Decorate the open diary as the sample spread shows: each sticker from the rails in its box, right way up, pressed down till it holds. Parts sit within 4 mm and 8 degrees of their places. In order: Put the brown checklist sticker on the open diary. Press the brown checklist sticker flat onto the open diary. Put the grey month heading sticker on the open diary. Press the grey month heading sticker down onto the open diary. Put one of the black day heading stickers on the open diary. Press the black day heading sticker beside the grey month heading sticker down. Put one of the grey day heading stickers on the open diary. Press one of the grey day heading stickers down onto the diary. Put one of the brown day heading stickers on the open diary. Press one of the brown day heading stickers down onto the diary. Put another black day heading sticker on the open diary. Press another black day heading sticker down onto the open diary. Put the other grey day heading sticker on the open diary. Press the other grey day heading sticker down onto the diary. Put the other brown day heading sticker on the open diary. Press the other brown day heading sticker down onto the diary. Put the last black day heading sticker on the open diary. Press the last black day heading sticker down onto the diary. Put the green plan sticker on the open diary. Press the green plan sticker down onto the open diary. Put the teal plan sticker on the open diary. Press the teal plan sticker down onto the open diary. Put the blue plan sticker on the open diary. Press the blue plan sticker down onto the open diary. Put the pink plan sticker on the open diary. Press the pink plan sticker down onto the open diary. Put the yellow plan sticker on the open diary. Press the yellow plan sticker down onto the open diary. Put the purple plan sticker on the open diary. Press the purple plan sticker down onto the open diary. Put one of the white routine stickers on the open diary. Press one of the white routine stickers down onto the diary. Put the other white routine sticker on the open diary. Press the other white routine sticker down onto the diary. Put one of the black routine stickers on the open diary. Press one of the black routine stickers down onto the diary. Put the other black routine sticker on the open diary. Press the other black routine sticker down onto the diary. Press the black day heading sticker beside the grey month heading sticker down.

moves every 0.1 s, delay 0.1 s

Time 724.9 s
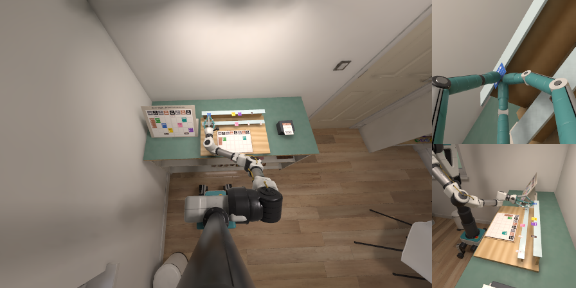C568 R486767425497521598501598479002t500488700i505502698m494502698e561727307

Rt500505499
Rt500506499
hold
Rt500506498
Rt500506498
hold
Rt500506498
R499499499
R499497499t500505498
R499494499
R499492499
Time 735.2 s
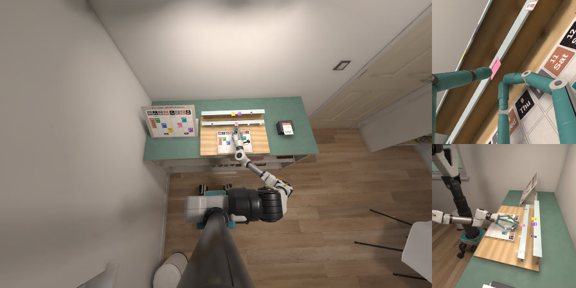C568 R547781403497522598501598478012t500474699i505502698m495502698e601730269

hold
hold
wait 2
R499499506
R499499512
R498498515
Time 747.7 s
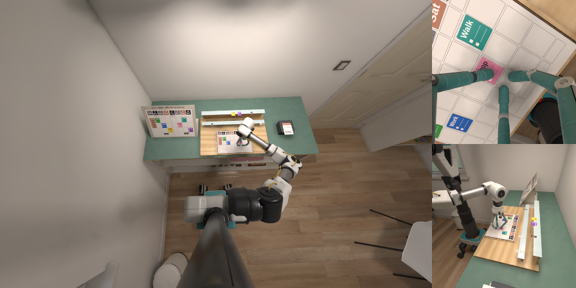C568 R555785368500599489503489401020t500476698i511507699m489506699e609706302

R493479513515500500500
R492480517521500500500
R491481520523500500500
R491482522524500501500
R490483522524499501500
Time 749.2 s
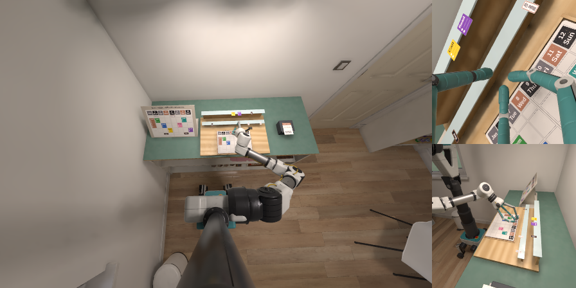C568 R545768400498570572502572430021t500476699i511507699m489506699e613713287

R490503528525500501500
R490503528525500501500
R491503528525500501500
R490504527525500500500
R491504526523500500500
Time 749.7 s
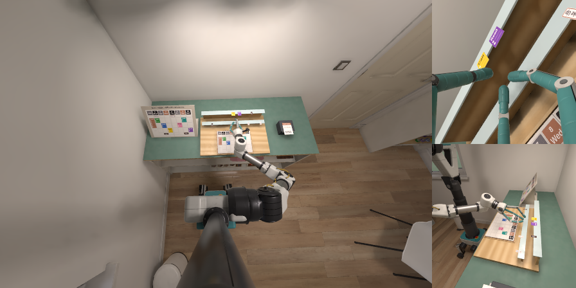C568 R542767414498541591501591459021t500476699i511507699m489506699e604723282

R491504522520499500500e468521496
R494503514513499500500
hold
R498499501503499500500
hold
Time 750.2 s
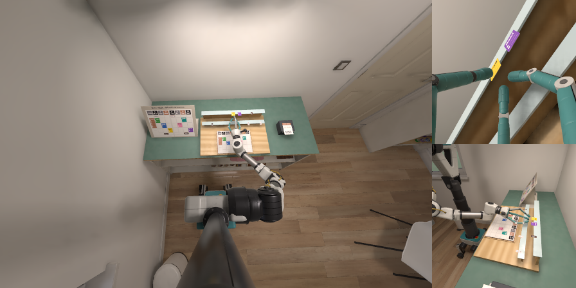C568 R540768421497522598501598478021t500476699i511507699m489506699e593731280

hold
hold
hold
Ri495497499m505497499
hold
Ri495497499m505497499
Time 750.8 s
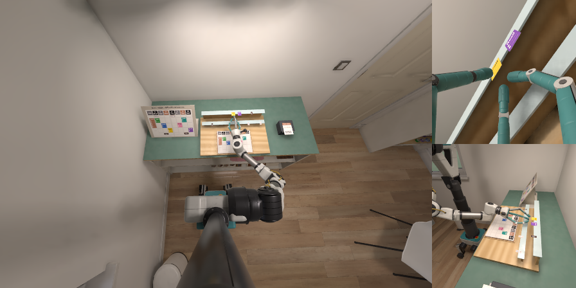C568 R540768421497521598501598479017t500476699i509505699m491505699e593731280

Ri495497499m505498499
hold
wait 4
R499499505
R498498511
R498498515
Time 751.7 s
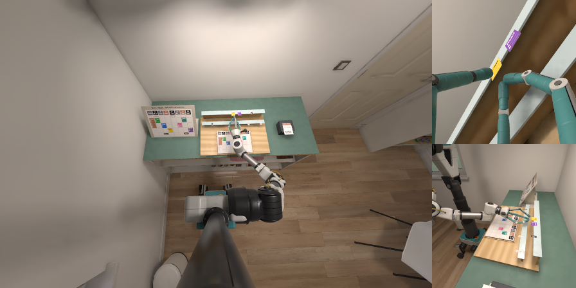C568 R540768422497521598501598479011t500476699i505502699m495502698e593731280

R498497514
R499497509
R499497505
R499497502
hold
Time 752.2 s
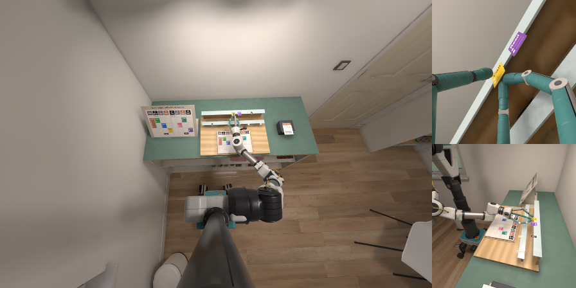C568 R540767427497521598501598479011t500476699i505502699m495502698e591731284

hold
hold
Rt500502501
hold
Rt500502501
Rt500502501
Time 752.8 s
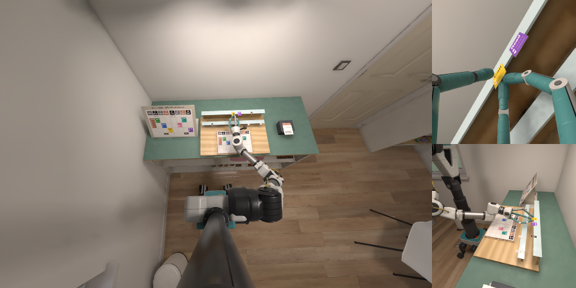C568 R540767427497521598501598479010t500478700i505502699m495502698e591731284

Rt500502501
Rt500503500
Rt500504500
Rt500505500
Rt500504500
Rt500505499
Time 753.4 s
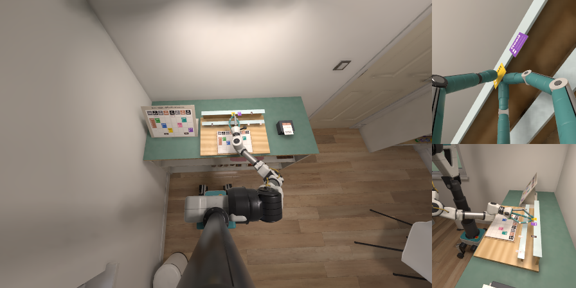C568 R540767427497521598501598479006t500484700i505502699m495502698e591731284

Rt500505499
Rt500505499
Rt500504500
Rt500504500
Rt500504500
Rt500505499
Rt500506498
Rt500507497
hold
R499499499
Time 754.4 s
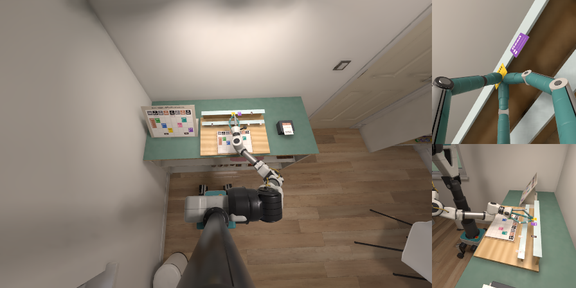C568 R540767427497521598501598479001t500491700i505503699m495502698e591731284

R499497499
R499494499
R499492499
R499488496499500500500t500504499
R500486490495501500500t500502500m502498499
R500485483490501500500t500501500
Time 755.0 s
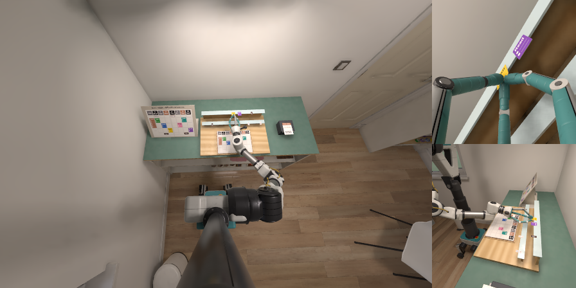C568 R540765427497521598501598479000t500493699i505504699m495504699e592730284

R500486477484501499500t500499500
R499491472480500499500t500499500
R498496468479499499500t500499500
R496502462478499499500
R494506455478500499500
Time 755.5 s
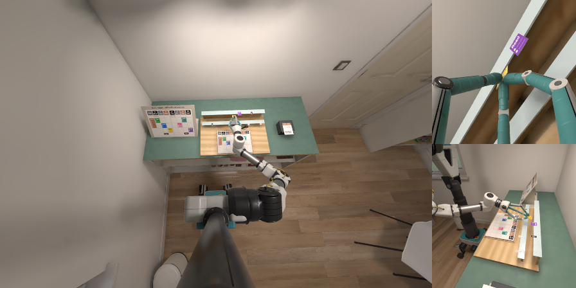C568 R540762418497540591501591460001t500491700i505503699m495503698e600725284

R493509449477500499500t500501500
R494512445476500498500t500502500
R495513444476500498500t500503499
R496513445476500498500t500503499
R496514446476500499500t500503499
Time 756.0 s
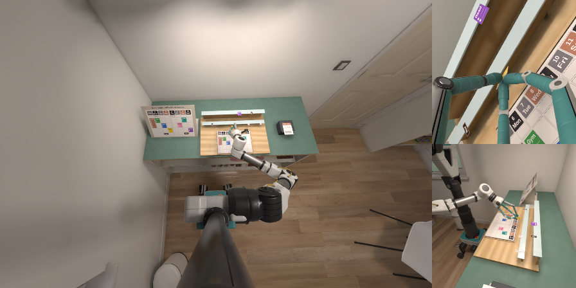C568 R538768397497567574502574433001t500491700i505503699m495503698e608720284

R497514447477500499500
R497514447477500499500
R497514448477500499500t500501499e503498499
R497512453479500499500
R498510462483500499500
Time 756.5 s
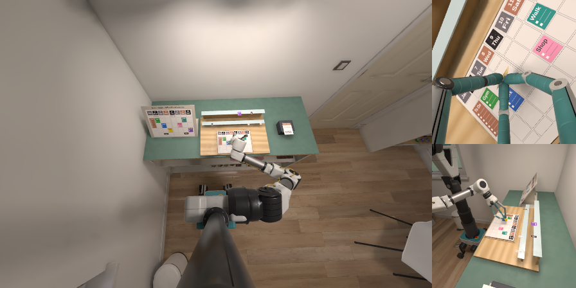C568 R537775374498587550503550413001t500492699i505503699m495503698e610717284

R498507473488500499500t500501500
hold
R499501493t500501501
hold
hold
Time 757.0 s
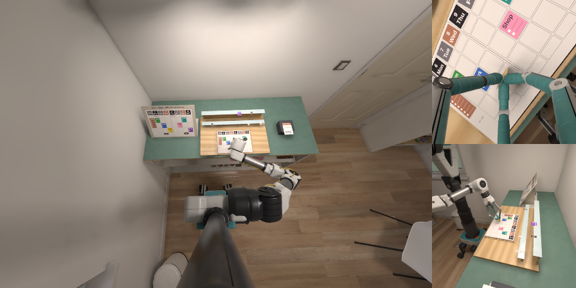C568 R537779362499594535504535406001t500491700i505503699m495503698e610718284

hold
Rt500497499
hold
hold
Rt500497499
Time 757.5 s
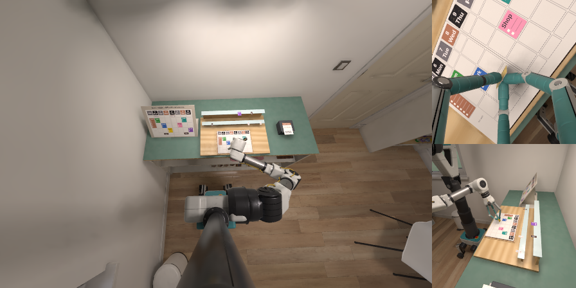C568 R537779362499594535504535406002t500489700i505502699m495502698e610718284

Rt500497499
Rt500496499
Rt500495500
Rt500494501
Rt500494501
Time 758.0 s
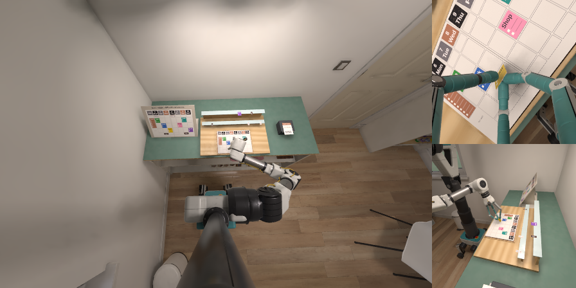C568 R537779362499594535504535406006t500483698i505502699m495502698e610718284

Rt500494500
Rt500495500
Rt500496500
hold
hold
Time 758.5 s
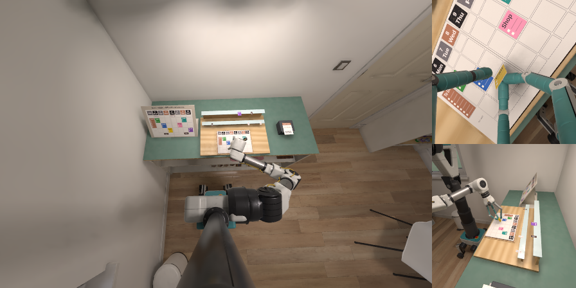C568 R537779362499594535504535406012t500474699i505502699m495502698e610718284

R498502500497500500500
R497506499493500500500
R497508497490500500500
R498509493487500499500
R499507493486500499500
R499505495485500499500
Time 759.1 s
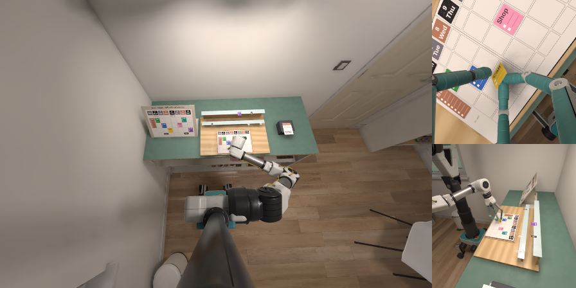C568 R536782361499597526504526403012t500474699i505502699m495502698e608718287

R499504498484500499500
R499503499484500499500
R500503500485500499500
R499503500487500500500
R499504500488500500500
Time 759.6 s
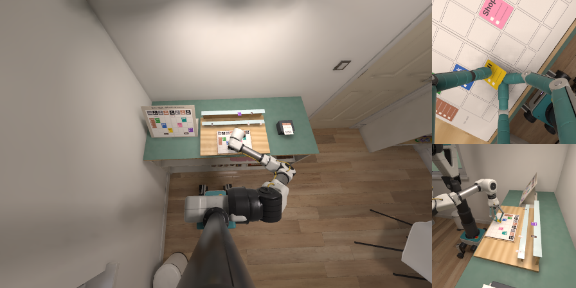C568 R537784359500600504504504400012t500474699i505502699m495502698e604717294

R499505500490500500500
R499507499491500499500t500500501m503499499
R499507500493500499500
R499507497
R499507496496500500500t500499501
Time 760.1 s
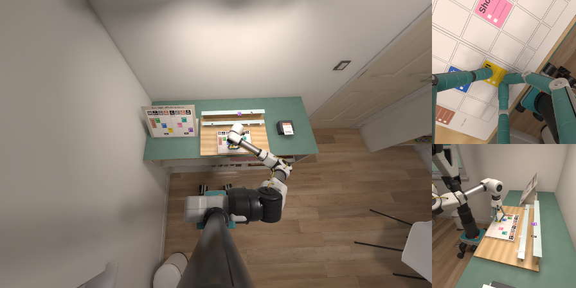C568 R537785359501600491504491400011t500475699i505502699m495502698e600716300

hold
hold
hold
Ri504503501m495503501
Rt500499501
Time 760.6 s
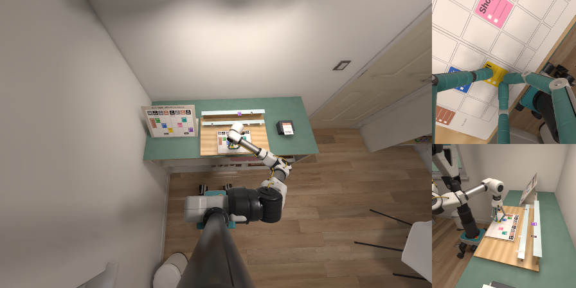C568 R537785359500599490504490401011t500476698i505502699m495502698e599716301

Ri504503501m495503501
R499507494i503502500m497502500
Rm498502500
hold
hold
hold
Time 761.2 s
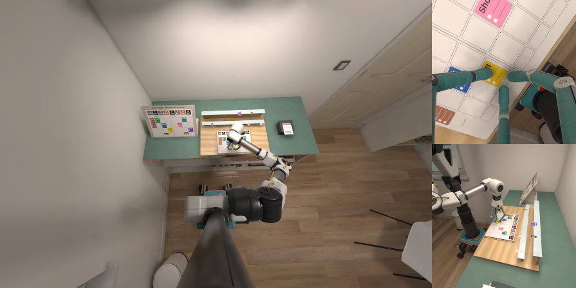C568 R537785359500599490504490401021t500475698i511506699m488507699e599716301

hold
R499499496
R500490498499500500500
R502484506506500500500
R505480517514500500500t500501499
R507480523521500500500
R508482526523500501500e518497483
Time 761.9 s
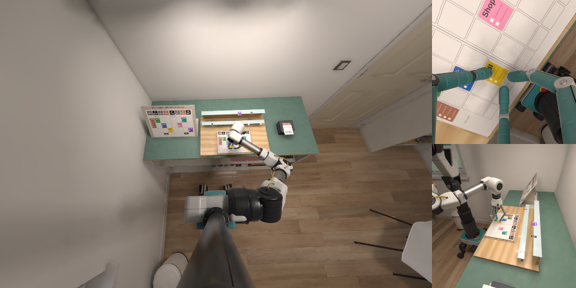C568 R537782361500600495504495400021t500475699i511506699m488507699e601715299

R508483528525500501500
R508484529525500501500
R507485529525500501500
R507485529525500501500
R507486529525500501500
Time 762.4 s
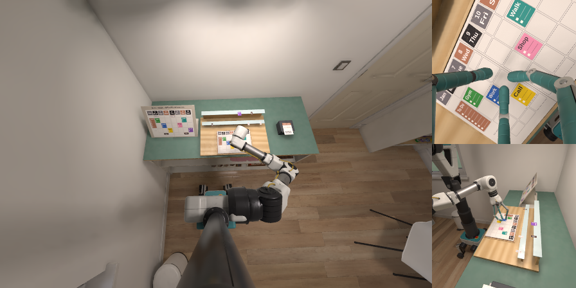C568 R541775375499596528503528404021t500475698i511506699m488507699e608714293

R508486529525500501500
R508488529525500501500
R509490530525500501500
R509494531525500500500
R509497532526500500500
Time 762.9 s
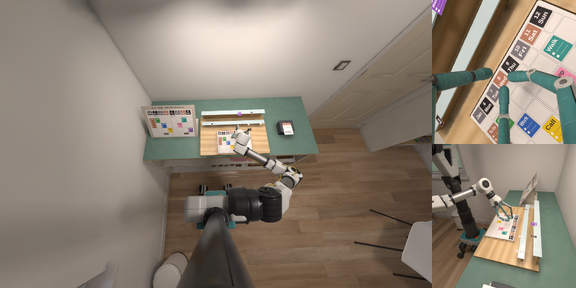C568 R544769390498581558502558419021t500475698i511506699m488507699e612715286

R509500532526500501500
R509501533526499501500
R510502533525499501500e487521478
R509503533525499501500e480525479
R509504533525500501500e472529480
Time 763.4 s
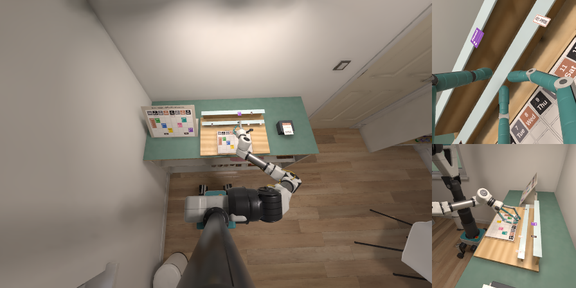C568 R549767405498556583502583444021t500475698i511506699m488507699e610720278

R509504533525500501500e465530483
R509504529523500500500e462529487
R507505524520499500500
R504505515
hold
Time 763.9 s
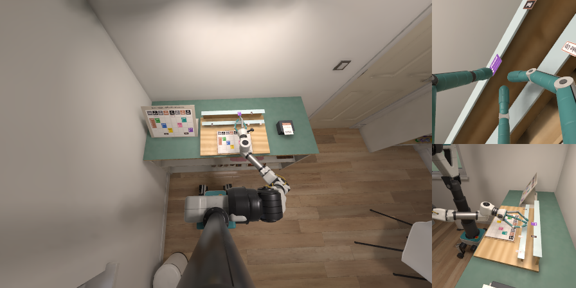C568 R553767420497526596501597474021t500475698i511506699m488507699e597731273

hold
hold
R499497499501500500500
hold
hold
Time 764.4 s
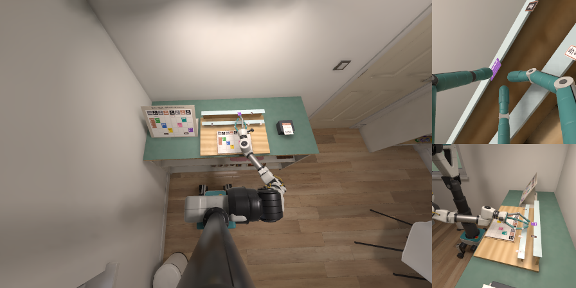C568 R553768422496521598501598479021t500475698i511506699m488507699e594733272

hold
Ri495497499m505497499
hold
Ri495497499m505497499
Ri495498499m505497499
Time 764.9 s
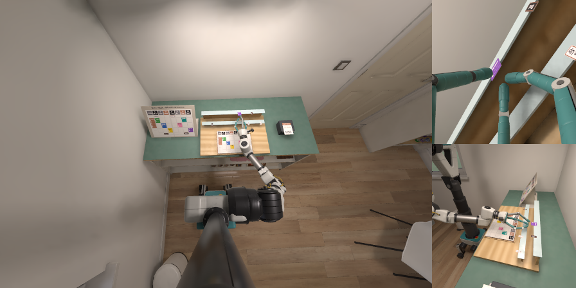C568 R553768422497521598501598479015t500475698i507504699m493504699e594733272

hold
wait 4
R498498505
R497498511
R497498514
R498498513
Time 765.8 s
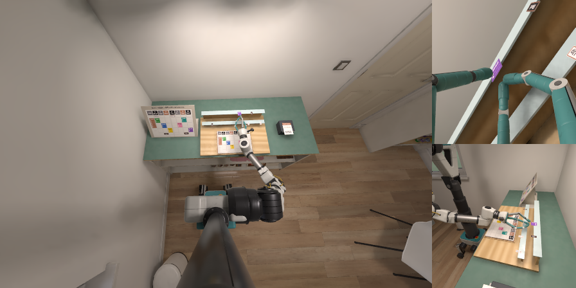C568 R553767423496521598501598479011t500475698i505502698m494503698e593733274

R498497509
R499496505
R498497502
hold
hold
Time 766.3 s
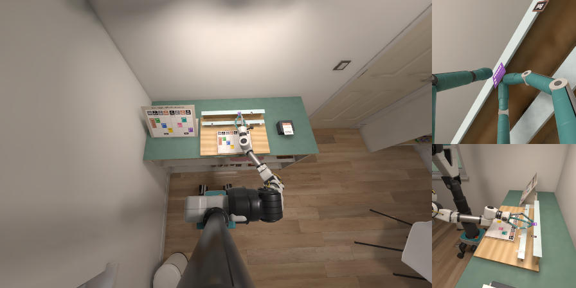C568 R553767427497521598501598479011t500475698i505502698m494503698e591733277

R499498499
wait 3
Rt500502501
hold
Rt500502501
Rt500502501
Rt500502501
Rt500502501
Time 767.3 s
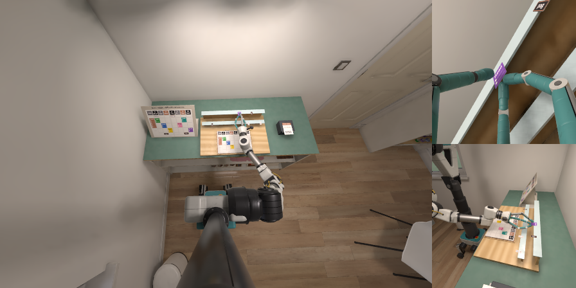C568 R553767427497521598501598479010t500478700i505502698m494503698e591733277

Rt500503501
Rt500504500
Rt500505500
Rt500506499
Rt500505499
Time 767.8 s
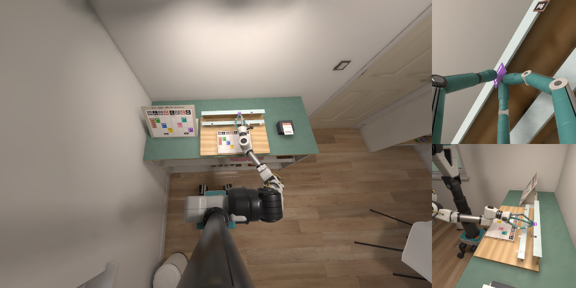C568 R553767427497521598501598479006t500483701i505502698m494503698e591733277

Rt500506499
hold
Rt500504500
Rt500505499
Rt500506499
hold
Rt500506498
hold
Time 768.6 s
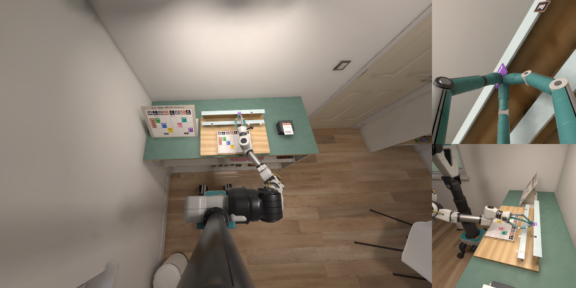C568 R553766428497520598501598480001t500491700i505503698m494503698e591733277

R499498499t500504498
R499496499
R499494499
R499491499i498499499
R500488496498500500500t500502499
R500485490495501500500t500501499
R501483483490501499500t500501500
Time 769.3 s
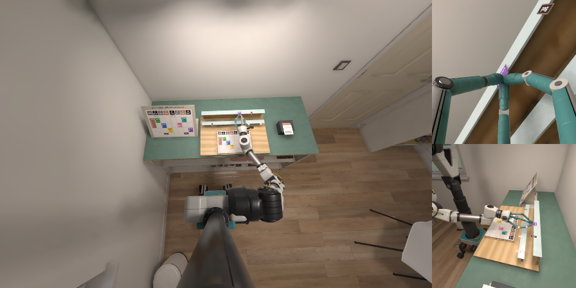C568 R553765427496521598501598479001t500492699i505503698m495503699e592733277

R500486477484500499500t500500501
R502492472479500499500
R505499468478500499500
R511504462477500499500
R519507456477500499500t500501499
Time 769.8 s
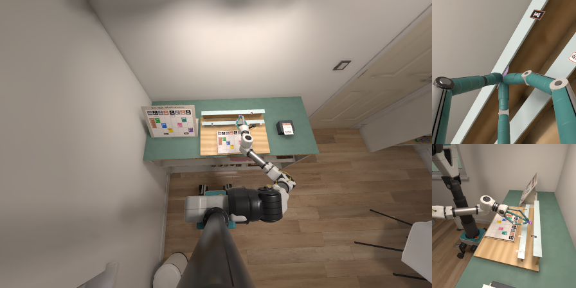C568 R554761419497540591501591460001t500491700i505503698m495503699e606723278

R525509451476500499500
R526512447476500499500
R523513446476500499500t500501499
R519513446476500499500
R515513446476500499500e524470493
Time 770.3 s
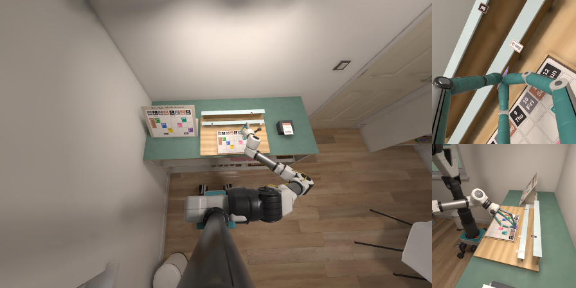C568 R563767398498567574502574433001t500491699i505503698m495503699e622708276

R514513447477500499500t500502500
R513514447477500499500
R513514449478500499500t500502500
R512513453480500499500t500502500
R509510462483500499500
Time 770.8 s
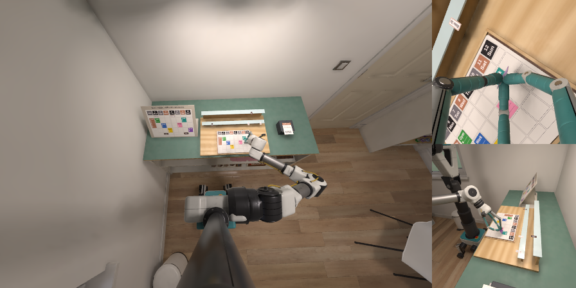C568 R569775375498587549502549413001t500492699i505503698m495503699e631697273

R506507472488500499500t500501500
R503503484
hold
Rt500500499
R499499499499500500500
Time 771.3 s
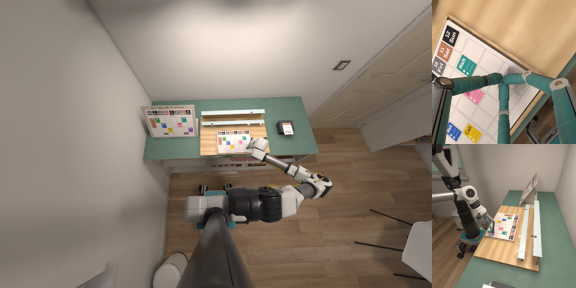C568 R572779364499594535503535406001t500492700i505503698m495503699e633693272

hold
hold
Rt500502499
Rt500497499
Rt500497499
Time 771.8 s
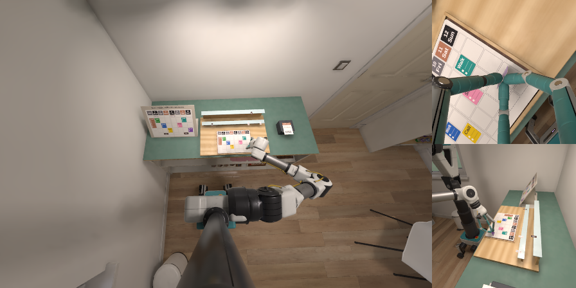C568 R572779363499594534503534406001t500491699i505503698m495503699e633693273

hold
Rt500496500
Rt500495500
Rt500494501
Rt500494501
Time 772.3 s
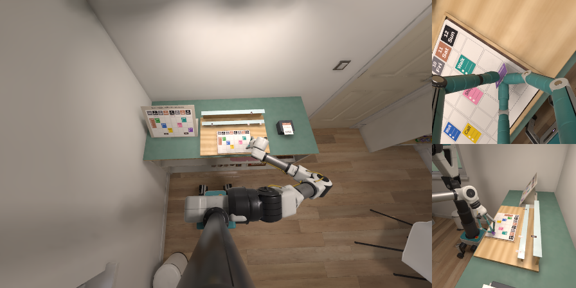C568 R572779363499594534503534406005t500485698i505502698m495503698e633693273

Rt500494501
Rt500494500
Rt500494500
hold
hold
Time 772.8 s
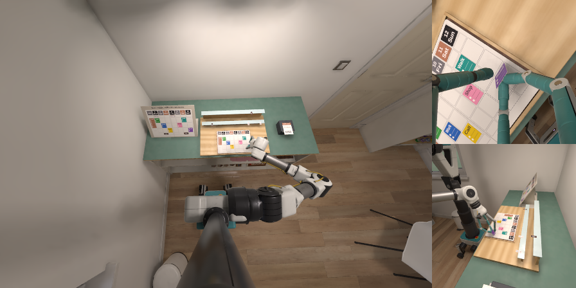C568 R572779363499594534503534406011t500475699i505502698m495503698e633693273

hold
R499502501497500500500
R499506501494500500500
R499509498490500500500
R499510494487499499500
R499507493486500499500
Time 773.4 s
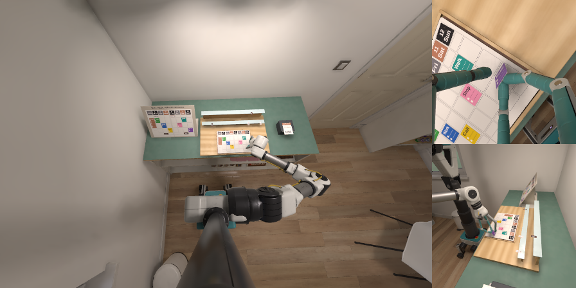C568 R572781363499596529503529404013t500473699i505502698m495502698e632694275

R499504495485500499500
R499503498485500499500
R499503499484500499500
R499504499485500499500
R498503499486500499500
